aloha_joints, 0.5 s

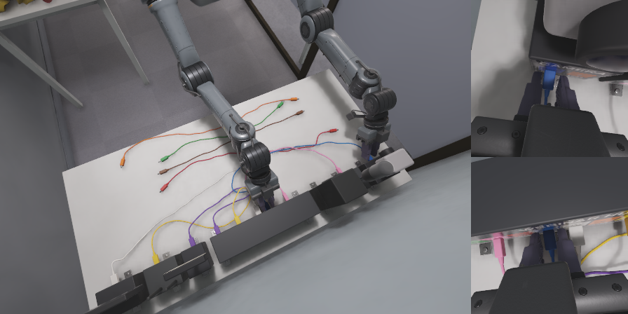R joints 41 -1 -3 62 8 -68 1, 765 -243 57, 57 -5 -82, -9 -100 -1, 23. L joints 51 -2 -4 46 -6 -61 5, 801 185 57, 57 -6 -82, -10 -100 1, 23. Torso joints 367. Base. Camera 790 -392 794, -29 18 -94, 50 86 2
[0.885, -0.034, -0.072, 0.797, -0.101, -1.067, 0.089, 0.24, 0.724, -0.009, -0.054, 1.076, 0.132, -1.189, 0.009, 0.24, 0.367, 0.000, 0.000, 0.000]

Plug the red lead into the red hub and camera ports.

[0.822, -0.032, -0.074, 0.950, -0.101, -1.158, 0.105, 0.24, 0.667, 0.012, -0.081, 1.228, 0.167, -1.294, 0.017, 0.24, 0.367, 0.000, 0.000, 0.000]
